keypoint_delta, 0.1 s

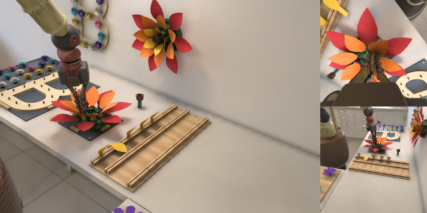R -243 580 940, 8 98 16, -98 10 -15, 0. Base. Camera 647, 3 51 86, 100 -6 0

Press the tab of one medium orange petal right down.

R501504501504500502495501500 B500500500
